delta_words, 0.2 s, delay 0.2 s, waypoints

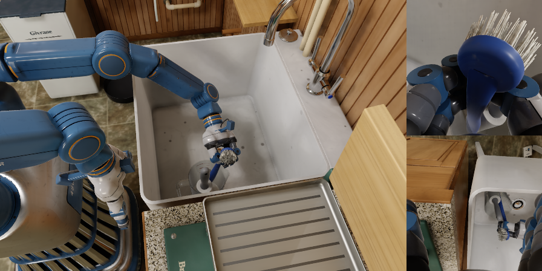R -165 595 246, 10 99 2, -17 0 98, 115, tips 0 -72 116, 15 70 117, -15 70 117. L 81 814 420, 31 32 -89, -81 -40 -43, 0, tips 0 5 109, 16 -5 112, -16 -5 112. Camera 1009, 1 85 53, 100 -1 0

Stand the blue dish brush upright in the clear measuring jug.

R right 0 L left 1 down 15 near 1 tipaway 0t500497497i499505497m501504497
